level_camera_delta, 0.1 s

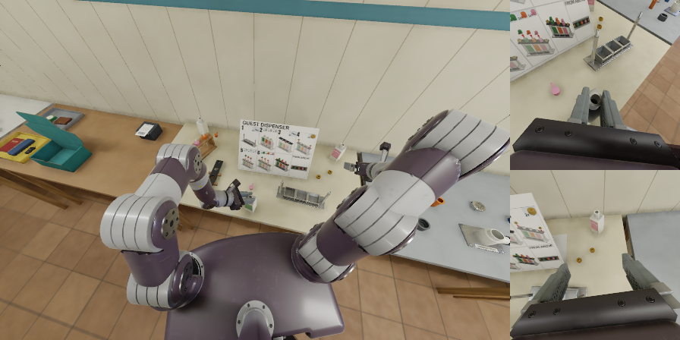R 447 593 426, 13 73 67, 99 -6 -13, 94. L -22 745 353, 72 61 32, 41 0 -91, 23. Base. Camera 1709, 0 82 57, 100 0 0

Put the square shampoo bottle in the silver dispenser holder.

R500500500 L500496500500500500479
